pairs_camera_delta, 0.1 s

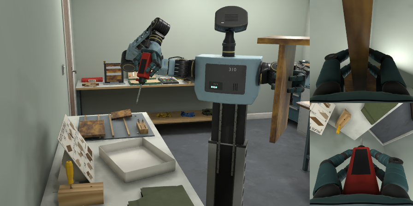R -45 -133 1294, -31 91 -27, 84 13 -52, 35, tips 19 -26 129, 19 25 130, -19 25 130, -19 -25 130. L 409 -59 955, -54 20 -82, 84 13 -52, 8, tips 19 9 130, 19 -16 130, -19 -16 130, -19 9 130. Base. Camera 759, 0 -97 -24

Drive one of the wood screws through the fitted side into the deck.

R: position x=+0 y=-9 z=-1 grip=-15 thumb thumb_x=+0 thumb_y=+29 thumb_z=-13 index index_x=+0 index_y=-44 index_z=-27 middle middle_x=+0 middle_y=-44 middle_z=-26 ring ring_x=+0 ring_y=+43 ring_z=-26 | L: position x=+0 y=-10 z=-1 rotation rx=-0.4 ry=+0.0 rz=+0.1 grip=-8 thumb thumb_x=+0 thumb_y=-30 thumb_z=-19 index index_x=+0 index_y=+47 index_z=-41 middle middle_x=+0 middle_y=+46 middle_z=-38 ring ring_x=+0 ring_y=-44 ring_z=-44
